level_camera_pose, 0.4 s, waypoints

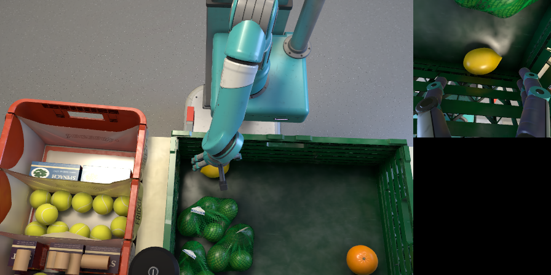R 38 1015 338, -2 99 14, -98 0 -18, 105, tips 0 -60 122, 10 59 124, -10 59 124. Camera 1875, 1 93 37, 100 -1 0
R509754334498599514402500482105t500500500i500500500m500500500

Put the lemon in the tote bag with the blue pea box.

R510762334493598519402497480101t500503500i500497499m500497499
